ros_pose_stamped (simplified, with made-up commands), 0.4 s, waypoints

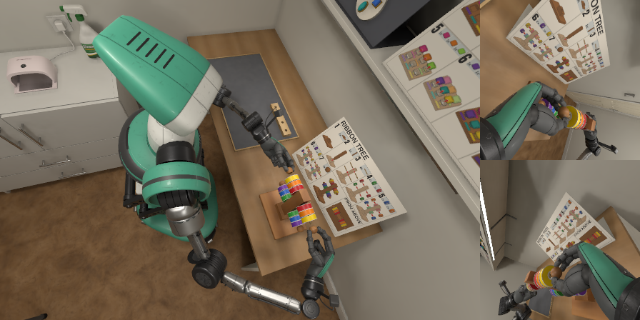R 487 -381 1026, -15 99 6, 97 16 -20, 19, tips 15 29 124, 23 64 125, 6 62 125, -10 43 56, -22 42 51. L 453 -146 1026, 16 -99 4, -70 -8 71, 19, tips 14 -29 125, 24 -64 126, 6 -63 125, -10 -43 56, -22 -41 51. Base. Camera 127 -433 1783, 18 40 -90, 98 -15 13
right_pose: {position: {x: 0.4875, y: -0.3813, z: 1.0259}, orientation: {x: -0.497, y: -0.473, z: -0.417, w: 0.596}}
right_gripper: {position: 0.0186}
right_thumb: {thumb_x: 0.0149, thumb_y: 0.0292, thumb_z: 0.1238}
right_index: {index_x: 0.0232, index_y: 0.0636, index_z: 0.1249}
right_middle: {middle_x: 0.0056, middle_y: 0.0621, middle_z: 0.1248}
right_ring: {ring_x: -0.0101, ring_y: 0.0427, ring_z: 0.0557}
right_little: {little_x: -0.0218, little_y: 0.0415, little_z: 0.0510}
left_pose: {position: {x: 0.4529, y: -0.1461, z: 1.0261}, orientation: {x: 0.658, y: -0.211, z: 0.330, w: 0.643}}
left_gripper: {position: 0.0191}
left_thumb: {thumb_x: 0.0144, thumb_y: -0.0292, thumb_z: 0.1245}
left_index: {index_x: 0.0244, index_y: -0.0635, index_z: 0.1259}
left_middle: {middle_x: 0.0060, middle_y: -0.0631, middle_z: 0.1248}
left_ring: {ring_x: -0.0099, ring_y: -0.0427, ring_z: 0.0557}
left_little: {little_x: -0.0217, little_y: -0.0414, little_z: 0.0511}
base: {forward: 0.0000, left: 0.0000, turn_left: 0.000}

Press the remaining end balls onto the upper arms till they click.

right_pose: {position: {x: 0.4867, y: -0.3731, z: 1.0259}, orientation: {x: -0.495, y: -0.471, z: -0.419, w: 0.598}}
right_gripper: {position: 0.0039}
right_thumb: {thumb_x: 0.0146, thumb_y: 0.0411, thumb_z: 0.1206}
right_index: {index_x: 0.0223, index_y: 0.0581, index_z: 0.1232}
right_middle: {middle_x: 0.0059, middle_y: 0.0565, middle_z: 0.1228}
right_ring: {ring_x: -0.0097, ring_y: 0.0414, ring_z: 0.0568}
right_little: {little_x: -0.0211, little_y: 0.0409, little_z: 0.0516}
left_pose: {position: {x: 0.4517, y: -0.1540, z: 1.0281}, orientation: {x: 0.656, y: -0.209, z: 0.333, w: 0.644}}
left_gripper: {position: 0.0044}
left_thumb: {thumb_x: 0.0167, thumb_y: -0.0404, thumb_z: 0.1216}
left_index: {index_x: 0.0232, index_y: -0.0556, index_z: 0.1240}
left_middle: {middle_x: 0.0057, middle_y: -0.0606, middle_z: 0.1238}
left_ring: {ring_x: -0.0100, ring_y: -0.0426, ring_z: 0.0557}
left_little: {little_x: -0.0212, little_y: -0.0410, little_z: 0.0516}
base: {forward: 0.0004, left: 0.0004, turn_left: 0.000}
